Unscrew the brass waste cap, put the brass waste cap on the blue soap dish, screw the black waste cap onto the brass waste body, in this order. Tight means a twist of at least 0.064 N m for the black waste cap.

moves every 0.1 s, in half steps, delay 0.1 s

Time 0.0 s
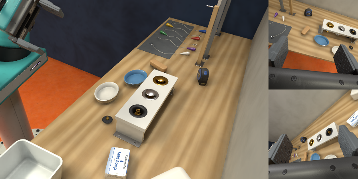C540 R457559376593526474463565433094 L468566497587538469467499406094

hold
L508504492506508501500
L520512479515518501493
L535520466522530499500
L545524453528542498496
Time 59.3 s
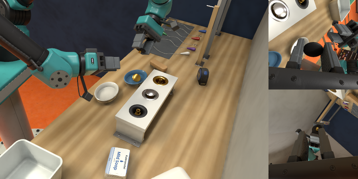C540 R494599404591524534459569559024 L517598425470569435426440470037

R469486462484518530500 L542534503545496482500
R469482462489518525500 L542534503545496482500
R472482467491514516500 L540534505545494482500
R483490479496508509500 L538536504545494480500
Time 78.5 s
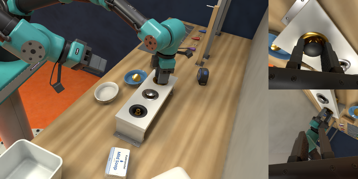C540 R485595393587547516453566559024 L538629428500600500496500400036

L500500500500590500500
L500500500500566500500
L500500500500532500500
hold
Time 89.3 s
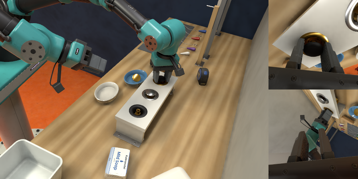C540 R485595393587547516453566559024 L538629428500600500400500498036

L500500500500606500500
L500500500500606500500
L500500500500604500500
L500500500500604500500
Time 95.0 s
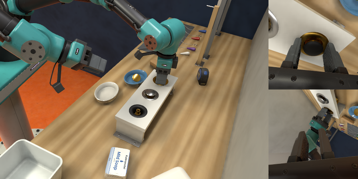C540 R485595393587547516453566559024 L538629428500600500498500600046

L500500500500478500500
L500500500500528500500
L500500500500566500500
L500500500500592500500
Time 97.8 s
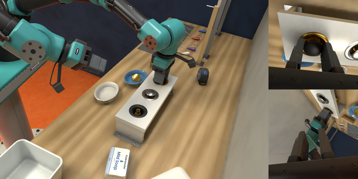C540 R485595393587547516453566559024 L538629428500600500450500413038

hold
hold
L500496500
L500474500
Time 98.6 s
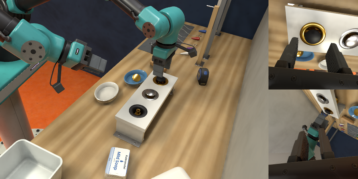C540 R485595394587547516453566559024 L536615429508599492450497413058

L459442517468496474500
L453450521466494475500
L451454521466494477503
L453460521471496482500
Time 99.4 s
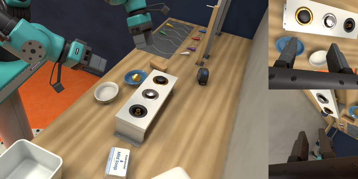C540 R485595393587547516453566559024 L520598436533586461452479415061

hold
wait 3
L502502500
hold
hold
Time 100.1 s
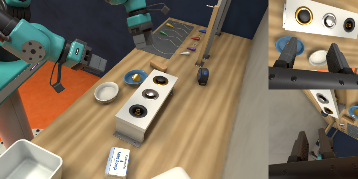C540 R485595393587547516453566559024 L520599436533586461452479415061

hold
hold
hold
hold
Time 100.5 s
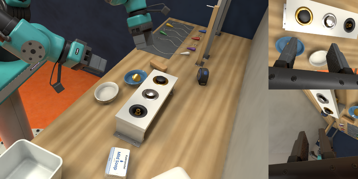C540 R485595393587547516453566559024 L520599436533586461452479415061

hold
hold
hold
hold
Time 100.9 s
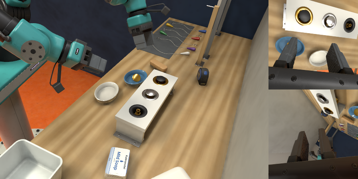C540 R485595393587547516453566559024 L520599436533586461452479415061

done
